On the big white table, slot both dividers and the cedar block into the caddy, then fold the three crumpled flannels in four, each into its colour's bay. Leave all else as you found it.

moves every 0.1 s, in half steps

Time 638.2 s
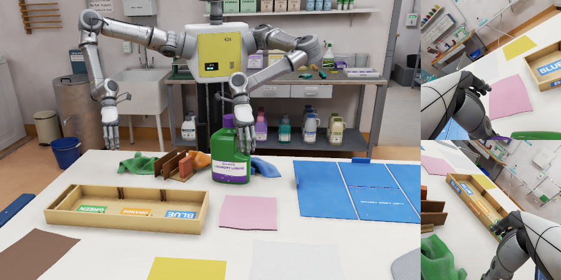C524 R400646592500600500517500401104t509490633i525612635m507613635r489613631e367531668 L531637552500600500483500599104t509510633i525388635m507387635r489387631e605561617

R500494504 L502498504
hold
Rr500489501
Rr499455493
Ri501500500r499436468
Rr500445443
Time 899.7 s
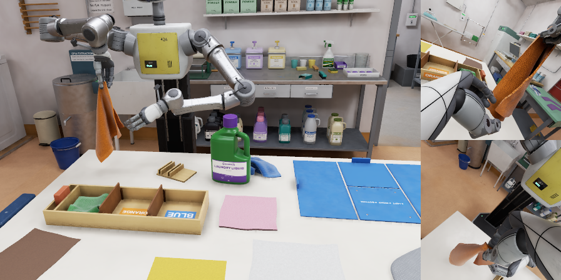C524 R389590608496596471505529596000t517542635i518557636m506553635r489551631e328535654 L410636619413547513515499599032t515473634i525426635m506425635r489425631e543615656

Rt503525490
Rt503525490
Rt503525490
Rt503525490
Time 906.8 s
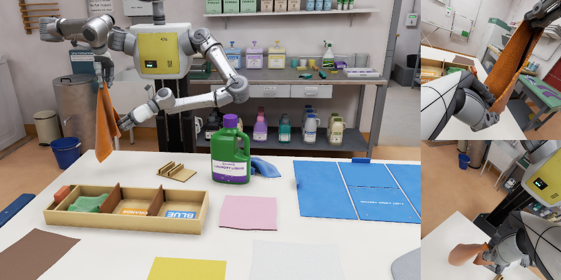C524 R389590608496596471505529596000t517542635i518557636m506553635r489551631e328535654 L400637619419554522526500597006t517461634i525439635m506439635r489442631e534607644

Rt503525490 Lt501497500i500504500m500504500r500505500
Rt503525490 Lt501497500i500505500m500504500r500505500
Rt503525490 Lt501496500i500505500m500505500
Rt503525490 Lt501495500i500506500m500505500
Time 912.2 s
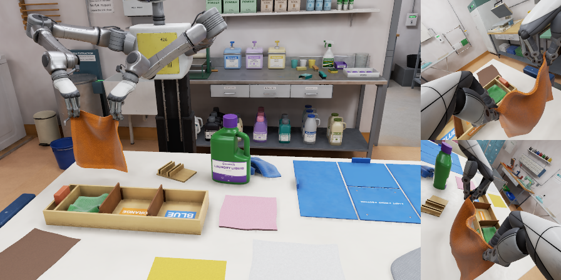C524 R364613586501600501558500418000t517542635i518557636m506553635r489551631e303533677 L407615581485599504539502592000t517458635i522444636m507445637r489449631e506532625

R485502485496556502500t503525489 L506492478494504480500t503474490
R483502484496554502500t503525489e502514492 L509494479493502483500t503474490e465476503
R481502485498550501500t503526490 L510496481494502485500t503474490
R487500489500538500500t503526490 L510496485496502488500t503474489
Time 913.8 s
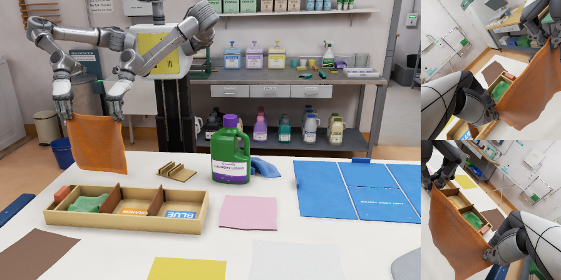C524 R359613582500600500516500401000t517542635i518556636m506553635r489551631e303536676 L410614575500600500542500591000t517458635i522444636m507445637r489449631e498525626

Rt503525490 Lt503474490
R502498504t503525490 Lt503474490
Rt503525490 Lt503474490
Rt503525490 Lt503474490
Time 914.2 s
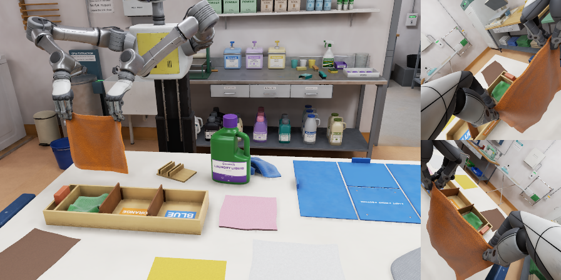C524 R359613582500600500516500401000t517542635i518556636m506553635r489551631e303536676 L410614575500600500542500591000t517458635i522444636m507445637r489449631e498525626

R504498503t503525490 Lt503474490
Rt503525490 Lt503475489
Rt503525490 Lt503475489
R504500503t503525490 L502500504t503475489
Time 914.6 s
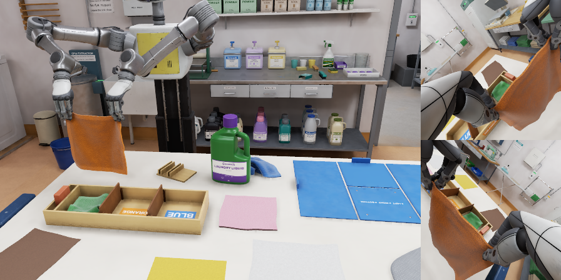C524 R359614582500600500516500401000t517542635i518556636m506553635r489551631e303536676 L410614575500600500542500591000t517458635i522444636m507445637r489449631e498525626

R503510505t503525490 L503510505t503474490
R503524510t503525490 L503526510t503474490
R504546516t503525490 L506548515t503474490
R505562522t503525490 L505562522t503474490e495546487
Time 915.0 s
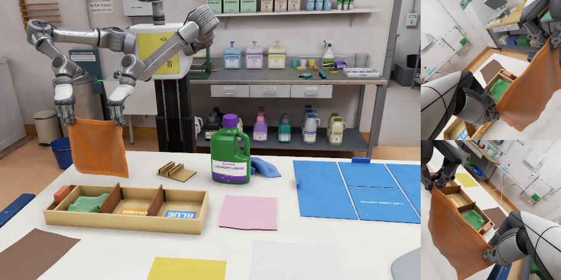C524 R360621584499600500516500401000t517542635i518556636m506553635r489551631e302540676 L410621577500600500542500591000t517458635i522444636m507445637r489449631e499529625

R507566535t503525490 L507566535t503474490
R509560550t503525490 L508560548t503474490
R512552564t503525490 L512554564t503474490
R513548570t503525490e483532518 L514548572t503475489
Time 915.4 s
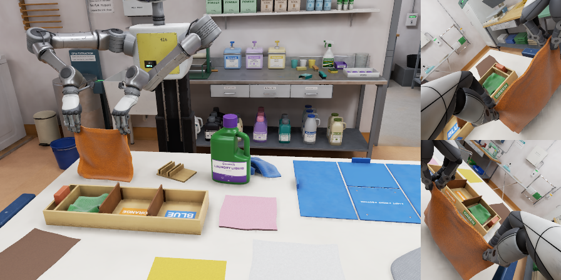C524 R361633594499600500516500401000t517542635i518556636m506553635r489551631e299549678 L412633587500600500542500591000t517458635i522444636m507444637r489449631e500539623

R513550570t503525490 L514550572t503475489
R512556569t503525490 L511556567t503475490e501546493
R510560565502500499500t503525490 L510560565t503474490e499546494
R509560563t503525490 L511560562t503474490
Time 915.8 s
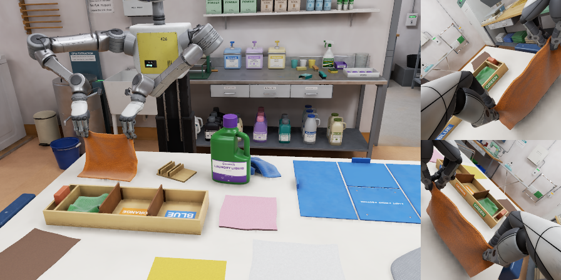C524 R363643606500600500516500401000t517542635i518556636m506553635r489551631e295557683 L413643599500600499542501591000t517458635i522444636m507445637r489449631e502548622

R510560565t503525490 L512562564t503474490
R513560566t503525490 L512560564t503474490
R512560564t503525490 L512560564t503474490e493558499
R511558562t503525490 L511558562t503474490e487556500
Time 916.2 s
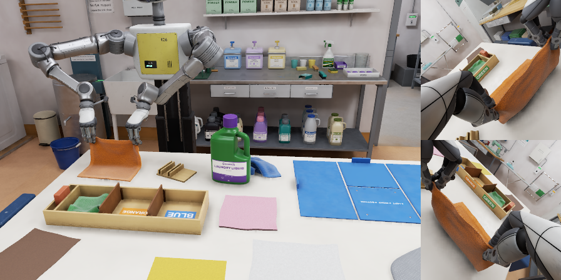C524 R365657621500600500516500401000t517542635i518556636m506553635r489551631e293568688 L415658613500600499542501591000t517458635i522444636m507444637r489449631e502560621

R510554561t503525490 L510554561t503475489e490558503
R511550558t503525490 L509550559t503475489e491556505
R510548556t503525490 L510550556t503475489e489554506
R509542550t503525490 L509544550t503474490
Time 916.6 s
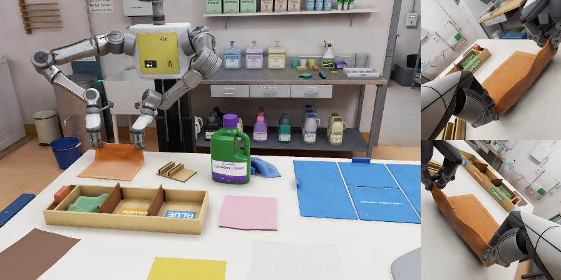C524 R366668632500600500516500401000t517542635i518556636m506553635r489551631e292577693 L417668625500600500542500591000t517458635i522444636m507445636r489449631e500571622

R507532537t503525490 L507532539t503474490
R507520526t503525490 L506520524t503474490
R505510513t503525490 L505510513t503474490
Rt503525490 L503502505t503474490
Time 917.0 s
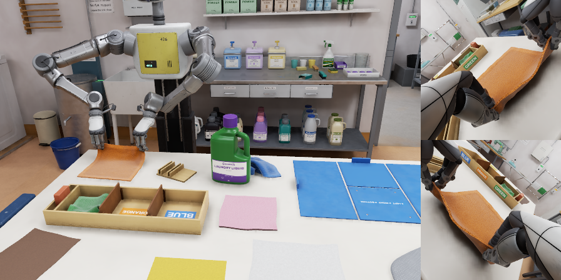C524 R367672637500600500516500401000t517542635i518556636m506553635r489551631e291582695 L418673629500600500542500591000t517458635i522444636m507445637r489449631e499578623

Rt503525490 Lt503474490
Rt503525490 Lt503474490
Rt503525490 Lt503475489
Rt503525490 Lt503475489
R502492495t503525490 L502492495t503475489
R500486487t503525490 L500486484t503474490
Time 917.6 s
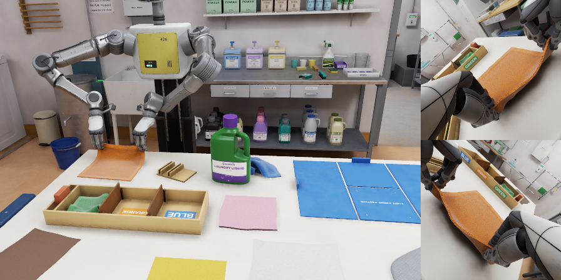C524 R367671636500600500516500401000t517542635i518556636m506553635r489551631e291581695 L417672628500600500542500591000t517458635i522444636m507445636r489449631e499577623

R497476474500502500500t503525490e504476482 L497476470500502500500t503474490e499468494
R496468463t503525490e504470478 L493470458t503474490e503460494
R492466452500504500500t503525490e506470474 L492468447500502500500t503474490e504458495
R491472446t503525490e508476473 L493472440500504500500t503474490e505460497
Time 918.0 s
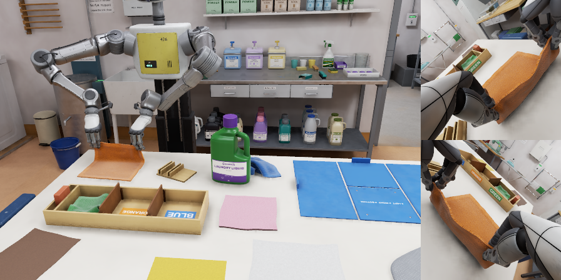C524 R366667629500600500514500401000t517542635i518556636m506553635r489551631e292576692 L416667621500600500543500590000t517458635i522444636m507445637r489449631e500570622

R490482439498504501500t503525490e513482470 L489480433t503474490e500472496
R489490438498504501500t503525490 L487490430498504501500t503474490e499482498
R486500437500504500500t503525490 L487502430498504501500t503475490e490490499
R486510437500504500500t503525490 L487510430500504500500t503475489
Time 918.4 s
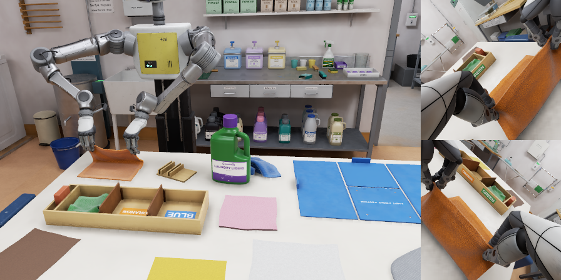C524 R362665614500600501512501401000t517542635i518556636m506553635r489551631e295573686 L413666604501600500546500589000t517458635i522444636m507445637r489449631e499565621

R487518439498504501500t503525490 L487518434t503475489
R488524443498504501500t503525490 L487524439498502501500t503475490
R489528449t503525490 L488530445498504501500t503474490
R491532453498502501500t503525490 L489532449t503474490e477528503
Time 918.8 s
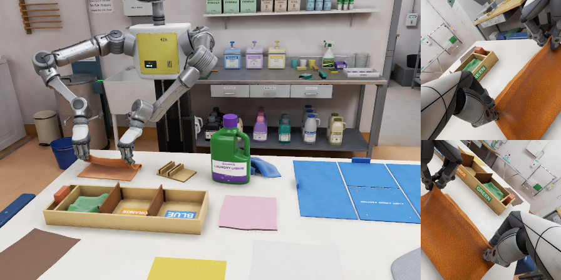C524 R360671602500600501510501400000t517542635i518556636m506553635r489551631e299577680 L410671591501600500548499588000t517458635i522444636m507445637r489449631e495569621

R492534459498502501500t503525490 L491534457t503474490e475530504
R494532467t503525490 L494534464t503474490e478534505
R496532475t503525490 L497532474t503475490e485534506
R497528481t503525490 L498528483t503475490e485532506
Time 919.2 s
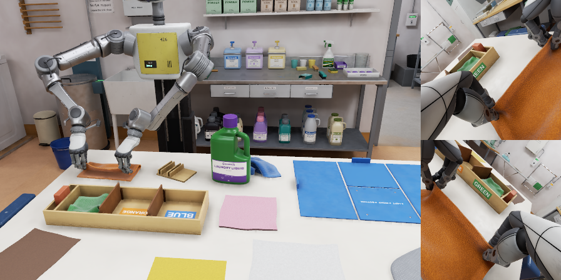C524 R358678595500600500509500400000t517542635i518556636m506553635r489551631e303582677 L408679584501600500548499588000t517458635i522444636m507445637r489449631e491574622

R498522488t503525490 L499522489t503475490e489526506
R501512493t503525490m500495497 L501514493t503475490e491518505
R502506499t502516494i504488496m500501499r500506501 L501506497t502484493i501510496m500502497r499494501e495512503
Rt499499498i506502500m500509501r500512501 Lt499501498i503494500m500490499r500489500e496506502
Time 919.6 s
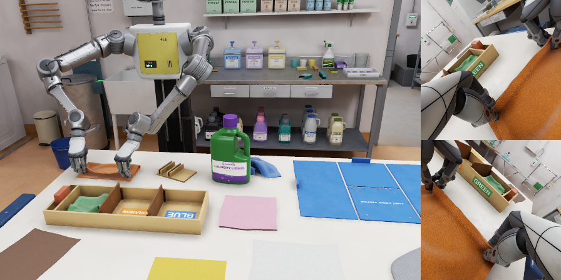C524 R358681593500600500509500400000t517542635i521557636m506555635r489554632e304584676 L408681582501600500548500588000t517458635i523443636m507444636r489446632e490578623

Rt498487499i505515500m500520501r500525502 Lt498513499i503484499m500483499r500476502
Rt498485499i502518499m500518500r500519501 Lt497516500i501482499m500483500r500483499
Rt498486500i502518499m500513500r500511499 Lr500489499
Rt499494500i501507499m500504500 Lt499506500i500495500m500496500r500497499
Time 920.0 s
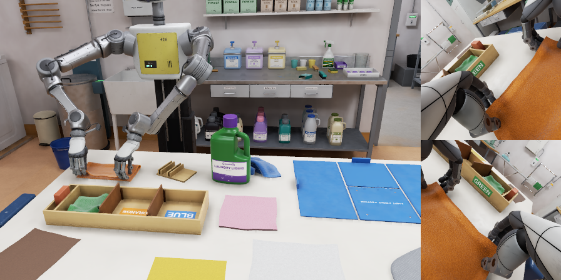C524 R358681593500600500509500400031t515528634i525575635m506574635r489574632e304585676 L407681582501600500548500588031t515473634i525425635m507426635r489427631e490578623

Rt500499500i500501500 Lt500501500
Lr500499500
Ri500499500
Ri500499500
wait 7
Re503510501
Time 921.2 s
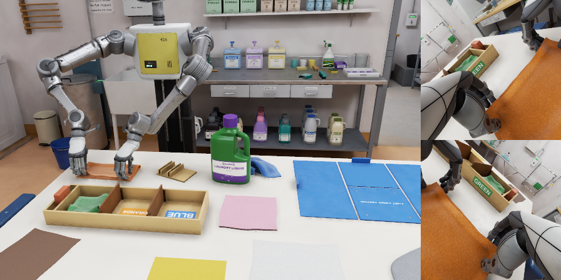C524 R358681593500600500509500400030t515528634i525574635m506574635r489574631e304585676 L407681582501600500548500588031t515473634i525426635m507426635r489426631e490578623

Re500534516
Re500558530
Re503568535
R503498501e507570535
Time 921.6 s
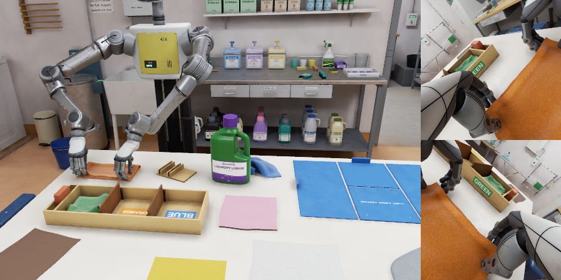C524 R358681593500600500509500400030t515528634i525574635m506574635r489574631e303594681 L407681582501600500548500588031t515473634i525426635m507426635r489426631e490578623

Re513574536 L504500503
Re518576538
Re524578537
R504498503e531578536
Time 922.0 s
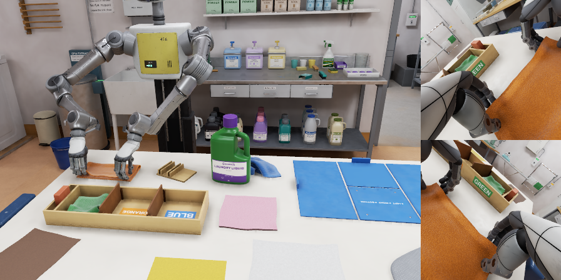C524 R358681593500600500509500400030t515528634i525574635m506574635r489574631e306609690 L408682582501600500548500588031t515473634i525426635m507426635r489426631e490578623

Re539580534
Re543574529
Re532548517
hold
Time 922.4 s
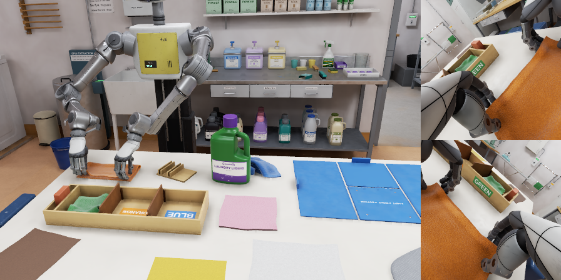C524 R358681593500600500509500400030t515528634i525574635m506574635r489574631e313622696 L408682582501600500548500588031t515473634i525426635m507426635r489426631e490578623

hold
hold
R501498502
R501494502 L503494501
R499486498 L504486498
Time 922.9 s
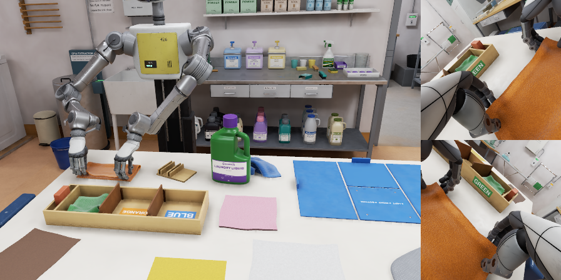C524 R357681593500600500509500400030t515528634i525574635m506574635r489574631e313623696 L408681582501600500548500588031t515473634i525426635m507426635r489426631e490578623

R495474496 L505474493
R493462490500498500500 L509460488e503468494
R495454491500494500500t499497500i500503500m500503500r500503500 L518450491e512454493
R505454497500484500500t499493500i500507500m500506500r500507500 L530444500e526452493
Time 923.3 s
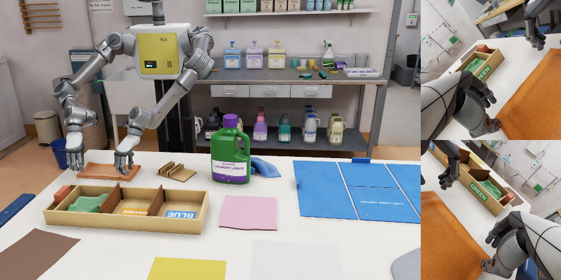C524 R356673591500600500512500401033t515526634i525575635m506575635r489576631e311619695 L410673580500600500548500588031t515473634i525426635m507426635r489426631e492572622

R517462507500472500500t498490500i500510500m500510500r500510500 L542444514e541450496
R531474515500460500500t498489500i500511500m500511500r500511500 L555448530500498500500e554454498
R540480519500452500500t499491500i500509500m500509500r500509500 L561448538e560454502
R545484521500448500500r500505500 L566454542501498502500e564456504
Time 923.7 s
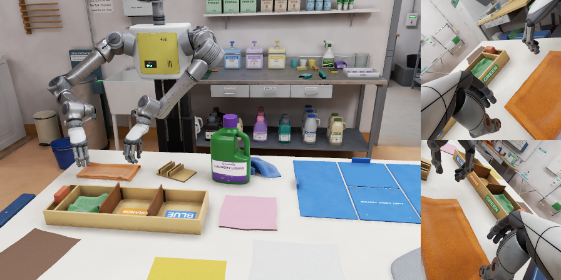C524 R362669594499600500540500408057t513514634i525587635m506588635r489588632e306611692 L421662586500600499547501588031t515473634i525426635m507426635r489426631e503562621

R545484521500448500500e492470481 L566450542501498502500e564454509
R545488524502448499500e492460473 L567454544502496499500e561458512
R546484523501448497500 L567452544
R545486521501448497500 L567452541502498499500
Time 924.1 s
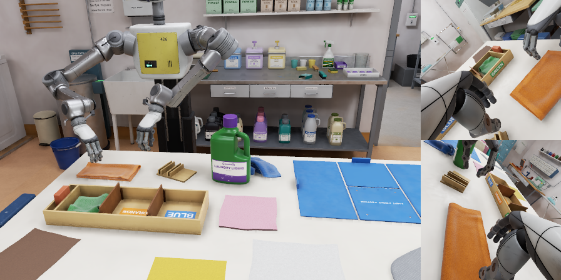C524 R371666598500600499571500429059t512513634i525589635m506589635r489589631e304603688 L434652594500600499545501589031t515473634i525426635m507426635r489426631e517553624

R545494517501448497500 L570452537502498499500
R546504509499448498500 L574452533502496499500e565454528
R545512503498450496500 L579454524e568452534
R542520498499452494500 L577456517502496499500e566456537
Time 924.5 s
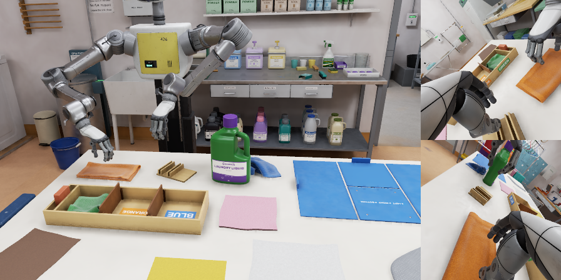C524 R380668599502600499591498459059t512513634i525589635m506589635r489589631e307598680 L449643600499600499544501590031t515473634i525426635m507426635r489426631e532544630

R538520495499458494500 L570460512e561462538
R529516496498468496500 L553470510e541472530
R517508498499480498500 L533482507502498499500
R507502501 L514492506
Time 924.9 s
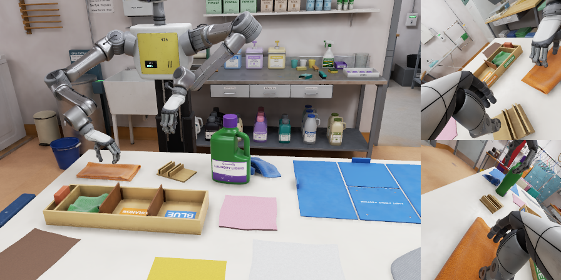C524 R386671598505600499598495479059t512513634i525589635m506589635r489589631e313599674 L458637601499600500542500591031t515473634i525426635m507426635r489426631e542538637

hold
R499498503500500500500 L499498503499500498500
R499498503
hold
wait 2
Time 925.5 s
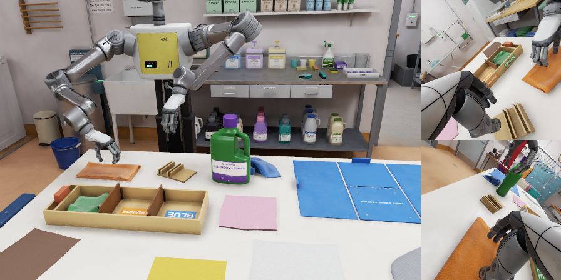C524 R386671598505600499598495479059t512513634i525589635m506589635r489589631e313600673 L459637601500600500542500591031t515473634i525426635m507426635r489426631e543538637

R499498503 L498500501
R497498504
hold
hold
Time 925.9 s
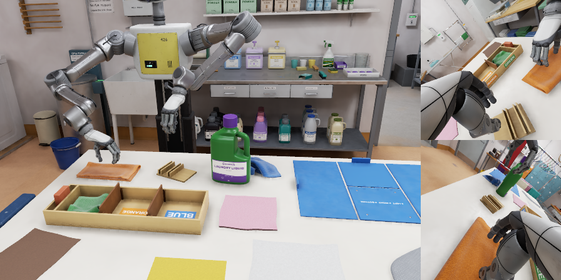C524 R385671598505600499598495479059t512513634i525589635m506589635r489589631e313599673 L458638601500600500542500591031t515473634i525426635m507426635r489426631e542538637

R501498502
hold
R501506502
R500514500500498500500
R500530500500496500500
R499540498
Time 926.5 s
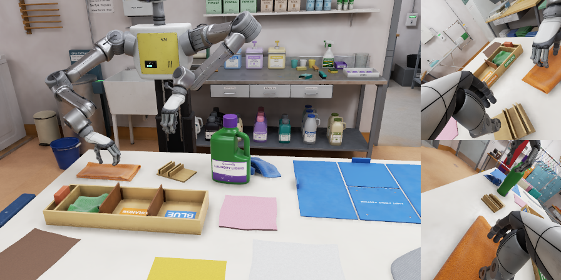C524 R386673598505600499598495480059t512513634i525589635m506589635r489589631e315601673 L458638601500600500542500591031t515473634i525426635m507426635r489426631e542538637

R502544499500498500500
R502538499
R501528502498498501500
R499516503
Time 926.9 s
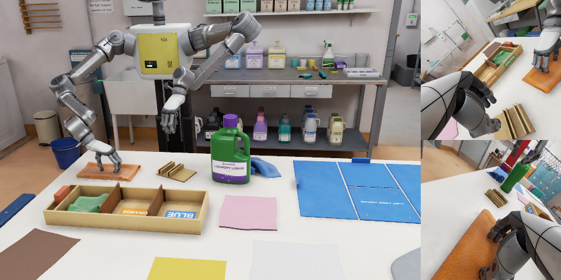C524 R386683597505600499598495481059t512513634i525589635m506589635r489589631e318606672 L458638601500600500542500591031t515473634i525426635m507426635r489426631e542538637

R499506503
L499498503
hold
Rt500502500i500499500m500499500r500499500
Rt501506500i500496500m500495500r500495500
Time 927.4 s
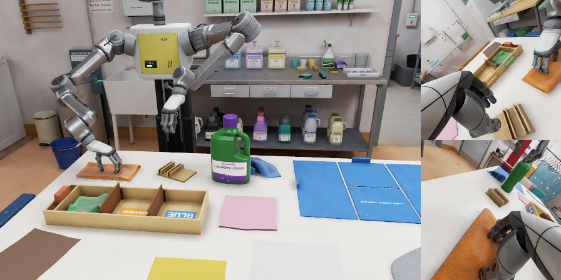C524 R386683597505600499598495482059t512513634i525589635m506589635r489589631e318606672 L458638601500600500542500591031t515473634i525426635m507426635r489426631e542538637

Ri500495500
Ri500495500m500495500r500495500
Rt501505500i500495500m500495500r500495500
Ri500495500m500495500r500495500
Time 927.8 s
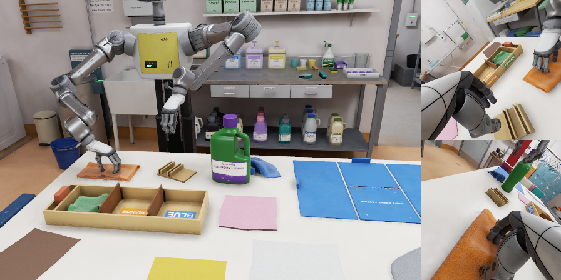C524 R386683597504600499598495482052t513516634i525584636m506584635r489584632e318606672 L458637601500600500542500591031t515473634i525426635m507426635r489426631e542538637

Ri500495500m500495500r500495500
Rt501504500i500495500m500495500r500495500
Rt501505500i500495500m500495500r500494500
Ri500494500m500495500r500495500
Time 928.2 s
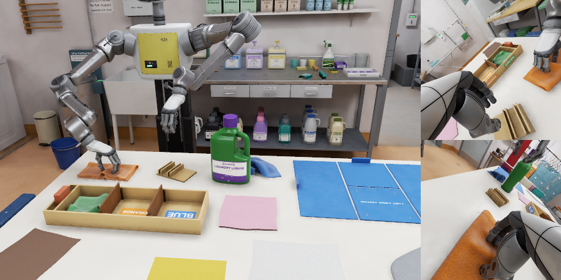C524 R386683597504600499598495482043t513518634i525578636m506577635r489576632e318606672 L458637601500600500542500591031t515473634i525426635m507426635r489426631e542538637

Rt501505500i500494500m500495500r500494500
Rt501505500i500494500m500495500r500494500
Rt501505500i500494500m500495500r500494500
Rt501505500i500494500m500495500r500494500
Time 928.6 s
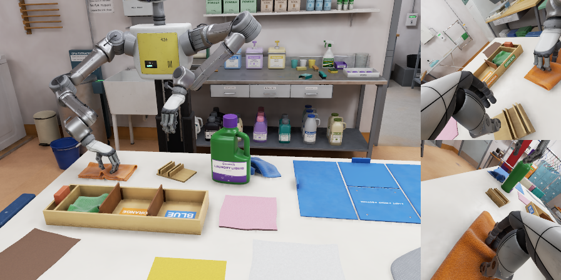C524 R386683597505600499598495482033t514521634i525571636m506571635r489569632e318606672 L458637601500600500542500591031t515473634i525426635m507426635r489426631e542538637

Rt501505500i500494500m500495500r500494500
Rt501505500i500494500m500495500r500494500
Rt501506500i500493499m500495500r500494500
Rt501506500i500493499m500495500r500494500
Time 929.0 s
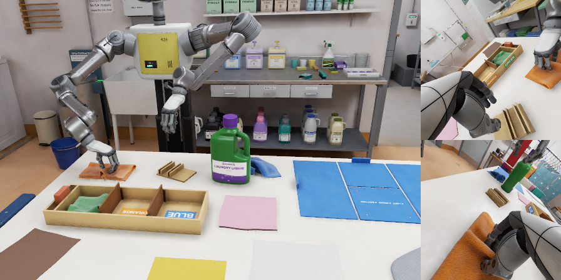C524 R386683597505600499598495482025t514525634i525565636m506566635r489563632e318606672 L458637601500600500542500591031t515473634i525426635m507426635r489426631e542538637

Rt501506500i500493500m500495500r500494500
Rt501506500i500495500m500495500r500494500
Rt501507500i500494500m500495500r500494499
Rt501507500i500493499m500495500r500495499
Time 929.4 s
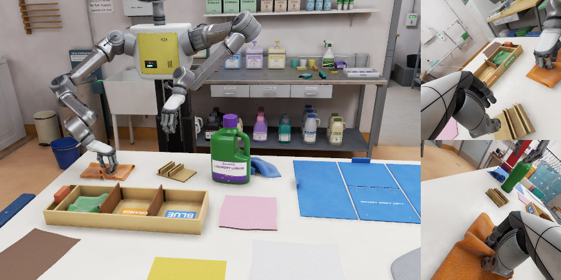C524 R386683597505600499598495482014t515529635i525558636m506560636r489555632e318606672 L458637601500600500542500591031t515473634i525426635m507426635r489426631e542538637

Rt501503500i500493499m500494500
Ri499494498m500494499
Rm500493499
Rt502512498i498496499m500498499
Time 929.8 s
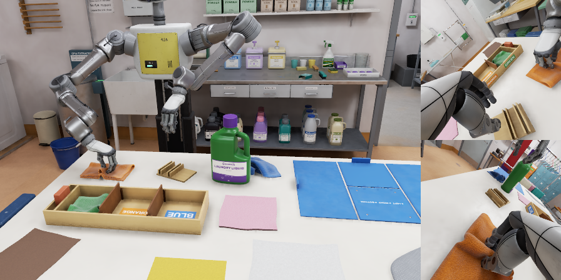C524 R386683597505600499598495482010t515529635i526554636m506556636r489552631e318606672 L458637601500600500542500591031t515473634i525426635m507426635r489426631e542538637

Rt502519495i498493497m500497497
Rt503525493i497489496m500495496
Rt503523493
Rt502522494
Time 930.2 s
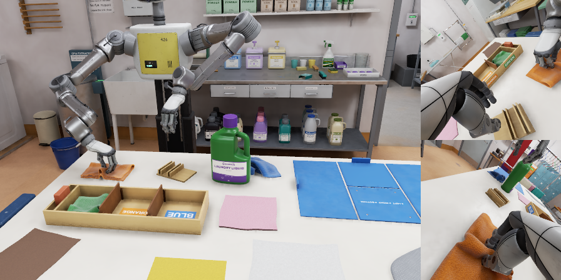C524 R386683597505600499598495482006t515532635i525553635m507556636r489552631e318606672 L458637601500600500542500591031t515473634i525426635m507426635r489426631e542538637

Rt502522493
Rt503522493
Rt503523493i497489495m499493497
Rt503524493
R500492504t503526492i496487495m499492497 L503496501
R500476504t503527491 L505494502
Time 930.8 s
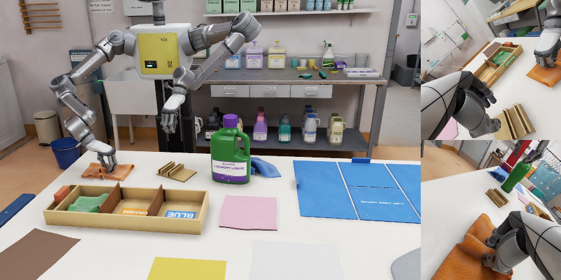C524 R386682597505600499598495482005t516533635i526553635m507556636r489552631e318606672 L458637601500600500542500591031t515473634i525426635m507426635r489426631e543538637

R499446503t503526491m499491496 L508492502
R501420502t503526491e480458493 L512488505
R499402503t503526491i496486494e477448492 L516484505
R498398501502502499500t503526491e478448494 L518482504
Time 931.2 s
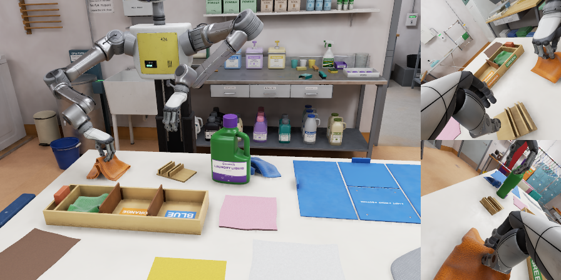C524 R386668597505600498598495482005t516534635i526553635m507557637r489552631e313598672 L461635601500600500542500591031t515473634i525426635m507426635r489426631e545536639

R490404499502508499500t503526491m499490495e475452500 L520482503
R479414495499516498500t503526491i494489495 L522482502
R467426493499526498500t503527491 L523478501500498500500
R458436489499534498500t503527491 L526474502
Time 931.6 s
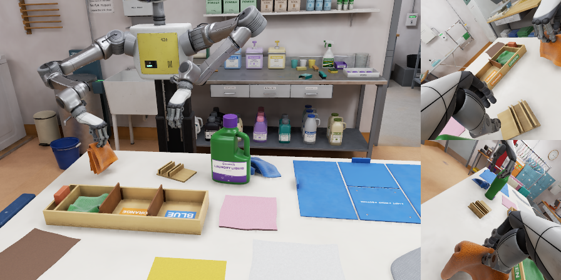C524 R380649596505600497595494468003t516535635i527553635m507556637r489552631e307589675 L466631601500600500541500591031t515473634i525426635m507426635r489426631e549533643

R450446488499538498500t503526491i494488494 L527474504
R449452486497538499500t503525491 L527476504
R447458486497538499500t503525491i496486494 L526476502
R447462486497540499500t503525491 L528476501
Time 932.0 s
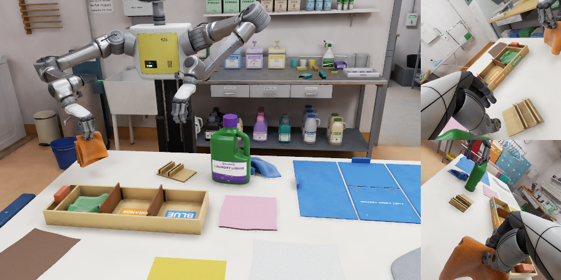C524 R371640592505600495584493446003t516536635i524554635m507556637r489552631e300583681 L471627601500600500541500591031t515473634i525426635m507426635r489426631e554529648

R441468484497540499500t503525491 L529476503e525492525
R436472482497540499500t503525491i493489495 L529474503e525496525
R431480481498538501500t503525491 L529474503500498500500
R424486477498540501500t503525491 L528474501
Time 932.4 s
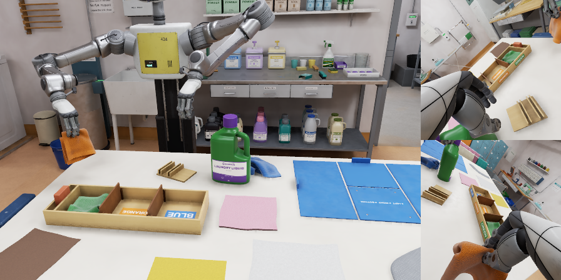C524 R356634588503600493563492423001t516536635i526552635m507556636r489552631e295580687 L477621601500600500540500591031t515473634i525426635m507426635r489426631e559528654

R419492476497540499500t503524491 L529474503
R416496475497540499500t503524491 L530474502
R416498475497538499500t503524491i496487494 L530472502
R413498474498540501500t503524491 L530474502e520496528
